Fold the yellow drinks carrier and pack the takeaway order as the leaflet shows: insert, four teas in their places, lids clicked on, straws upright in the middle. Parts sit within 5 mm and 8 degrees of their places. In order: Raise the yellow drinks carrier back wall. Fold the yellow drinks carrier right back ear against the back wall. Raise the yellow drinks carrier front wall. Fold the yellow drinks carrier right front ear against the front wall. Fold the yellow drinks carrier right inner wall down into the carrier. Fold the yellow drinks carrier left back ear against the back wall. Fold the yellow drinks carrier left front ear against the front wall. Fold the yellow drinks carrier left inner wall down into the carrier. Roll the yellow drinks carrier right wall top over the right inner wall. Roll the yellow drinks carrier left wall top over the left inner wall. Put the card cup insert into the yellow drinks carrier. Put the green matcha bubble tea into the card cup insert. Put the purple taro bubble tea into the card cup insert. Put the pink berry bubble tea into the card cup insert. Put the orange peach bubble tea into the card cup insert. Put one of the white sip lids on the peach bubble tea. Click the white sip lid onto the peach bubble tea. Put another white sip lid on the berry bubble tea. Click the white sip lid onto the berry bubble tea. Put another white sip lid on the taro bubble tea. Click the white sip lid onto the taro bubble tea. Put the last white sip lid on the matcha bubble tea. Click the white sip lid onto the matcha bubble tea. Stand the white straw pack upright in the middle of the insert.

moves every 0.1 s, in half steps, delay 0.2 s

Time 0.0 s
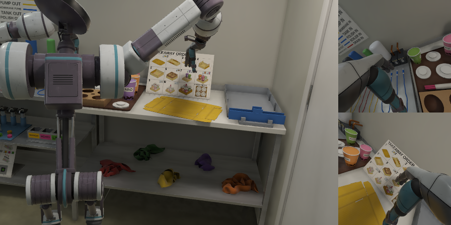C521 R538606733501600500478500598119t521486652i530630654m506630655e536509605 L365604738501600499522499402119t522514652i530370654m506370654e265573670

hold
R500496500e494490501 L500496500e502508504
R500486500e484470507 L500486500e506520509
R501472498e476450511 L500472500e511522509
R501460498e476438511 L498462499e514514509
R501450498e476434511 L498452499502500501500e515502507
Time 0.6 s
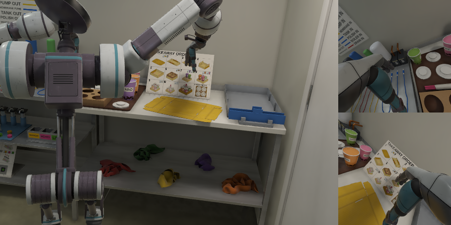C521 R538604733501600500478500598119t521486652i530630654m506630655e535507605 L365602738501600499522499402119t522514652i530370654m506370654e265575671

R500442500502500501500e473432509 L501442498e518496509
R500448500e479440508 L503446499e516490508
R500458500e487448506 L502458501e514486504
R500462500e491452506 L500462500e509482501
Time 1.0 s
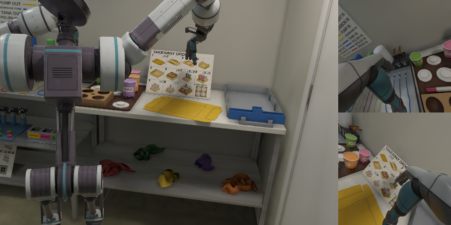C521 R538593733500600501478499598119t521486652i530630654m506630655e530494607 L365591738501600500521500402119t522514652i530370654m506370654e268576672

R500458500e490450505 L500458500e511480502
R500456500e490450505 L500456500e510478499
R501456498e490450505 L500456500e512476500
R500456500e490450505 L500456500e512476500
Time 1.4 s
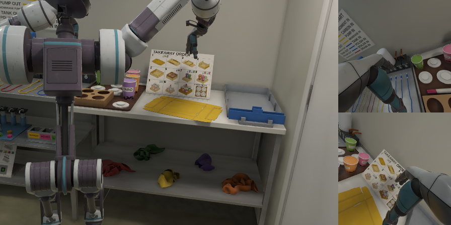C521 R538586733500600501478499598119t521486652i530630654m506630655e527483608 L365583738500600500521500402119t522514652i530370654m506370654e270573673

R500456500e490450505 L500456500e512476500
R500456500e490450505 L500456500e510478499
R500458500e491450504 L500458500e511476498
R500458500e491450506 L500458500e511476498
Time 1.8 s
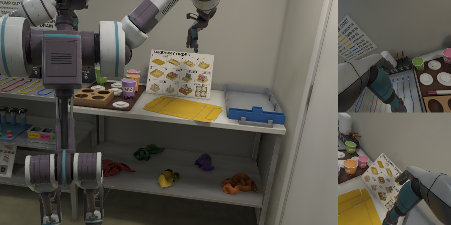C521 R538575733500600501478499598119t521486652i530630654m506630655e525473610 L365573738500600500521500402119t522514652i530370654m506370654e273568673

R500458500e491448506 L500460500e511478498
R502458501e490446508 L500460500e514480497
R500462500e490446512 L500464500e517484496
R500470500e493448515 L499472502e516488493
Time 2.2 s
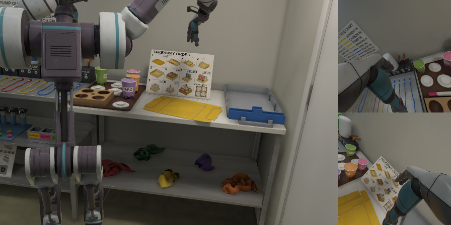C521 R538567733500600501478499598119t521486652i530630654m506630655e523463611 L365565738500600500521500402119t522514652i530370654m506370654e275563672

R500484500498500499500e492462516 L499488502e517504496
R501498503e490480515 L499500502498500499500e516518501
Le512520503
hold
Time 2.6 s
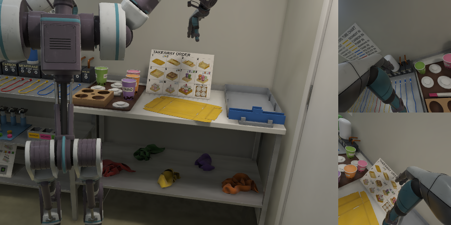C521 R538562733500600500478500598119t521486652i530630654m506630655e521453613 L365560738501600500521500402119t522514652i530370654m506370654e278561671

hold
hold
B499499499
B497496494
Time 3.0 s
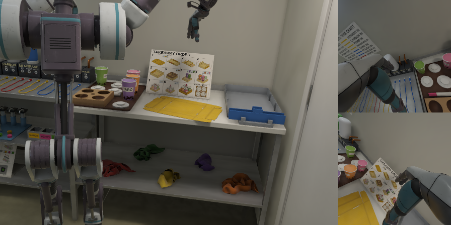C521 R538562733501600500478500598119t521486652i530630654m506630655e521452615 L365560738501600499521499402119t522514652i530370654m506370654e279564671

L502500501 B492490484
L506498499 B485482472
L510496495501500503500 B479475462
B475471455
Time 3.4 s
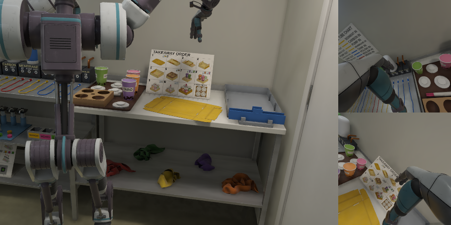C521 R544562729501600500481500598119t521486652i530630654m506630655e523452612 L371561738502600499519499402119t522514652i530370654m506370654e283564673

B472468449
B470466446
B470466446
B472468449
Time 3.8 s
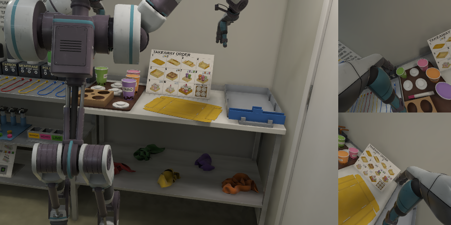C521 R580562699500600500494500600119t521486652i530630654m506630655e540452589 L410560732500600499505499400119t522514652i530370654m506370654e309564679

B475471454
B479475461
B484481471
B490488482
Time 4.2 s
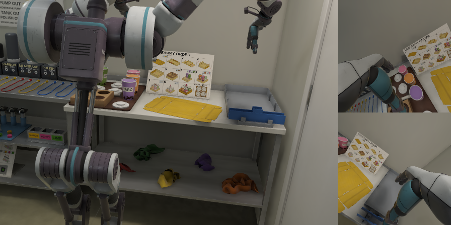C521 R611562664500600501508499600119t521486652i530630654m506630655e557452559 L447560720500600499491499400119t522514652i530370654m506370654e342564682

B496495492
hold
hold
hold
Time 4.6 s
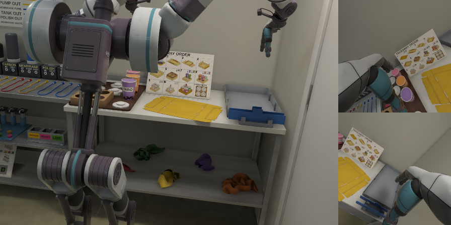C521 R620562651500600501513499599119t521486652i530630654m506630655e563452546 L459560715500600500487499401119t522514652i530370654m506370654e356563682

hold
hold
hold
hold
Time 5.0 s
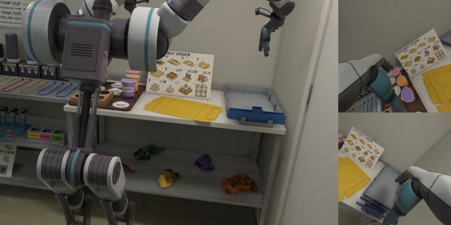C521 R619562652501600500512500599119t521486652i530630654m506630655e563452547 L458560716500600499487499401119t522514652i530370654m506370654e355564682

hold
R478530527510500499500t500502501i500498501m500498500 L519532512497506501500t500499500e488480500
R462562549520502498500t500504501i500497501 L539564520496510502500t500495501i500503501m500502500e483466501
R453584563525502497500t500519504i500488503m500493501 L552582526496512502500t500499500i500501500m500501500e499486502
